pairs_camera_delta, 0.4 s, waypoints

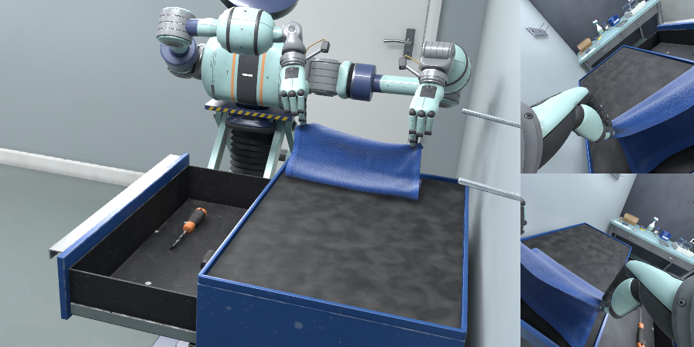R 105 -132 1638, 15 93 33, -20 35 -91, 0, tips 16 37 124, 16 54 125, 7 45 63, -10 43 55. L 364 -76 1551, -5 93 37, 35 -33 88, 0, tips 16 -39 124, 17 -55 126, 7 -45 63, -10 -43 56. Camera 779, 6 -92 -38

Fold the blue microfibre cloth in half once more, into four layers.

R: position x=+3 y=+21 z=+26 rotation rx=+0.1 ry=-0.1 rz=+0.1 thumb thumb_x=+1 thumb_y=+16 thumb_z=-6 index index_x=+2 index_y=-13 index_z=-5 ring ring_x=+0 ring_y=-1 ring_z=+1 | L: position x=+4 y=+21 z=+25 rotation rx=+0.1 ry=+0.0 rz=+0.0 thumb thumb_x=+1 thumb_y=-15 thumb_z=-6 index index_x=+2 index_y=+15 index_z=-6 middle middle_x=+0 middle_y=+0 middle_z=+1 ring ring_x=+0 ring_y=+1 ring_z=+0
